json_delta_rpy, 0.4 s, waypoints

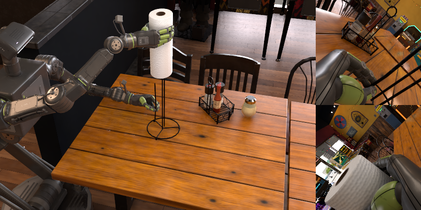R 629 216 579, 20 98 0, 98 -20 3, 89, tips 15 -5 125, 20 99 125, 4 98 126, -13 99 122, -28 94 107. L 576 294 84, 77 -62 -17, -63 -78 0, 1, tips 15 -39 124, 23 -54 125, 6 -55 124, -10 -43 56, -22 -41 51. Camera 1033 -1183 1259, -23 77 -60, 96 28 -1

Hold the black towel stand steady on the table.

{"right": {"position": {"x": 4.2, "y": 14.1, "z": -20.0}, "rotation": {"roll": -0.1, "pitch": -0.2, "yaw": -0.5}, "grip": 0.77, "thumb": {"thumb_x": -2.0, "thumb_y": 19.0, "thumb_z": 2.0}, "index": {"index_x": 0.1, "index_y": -9.4, "index_z": 1.5}, "middle": {"middle_x": 0.1, "middle_y": -3.3, "middle_z": 0.2}, "ring": {"ring_x": 1.0, "ring_y": -2.0, "ring_z": 1.0}, "little": {"little_x": 0.0, "little_y": -2.0, "little_z": 1.0}}, "left": {"position": {"x": -0.2, "y": -0.3, "z": -0.5}, "rotation": {"roll": 0.1, "pitch": 0.0, "yaw": 0.0}, "grip": 0.00, "thumb": {"thumb_x": 1.1, "thumb_y": -19.0, "thumb_z": -7.0}, "index": {"index_x": -1.6, "index_y": 10.5, "index_z": -4.1}, "middle": {"middle_x": 0.0, "middle_y": 8.0, "middle_z": -3.0}, "ring": {"ring_x": -0.3, "ring_y": 0.6, "ring_z": 0.2}, "little": {"little_x": 0.4, "little_y": 0.0, "little_z": 0.0}}}
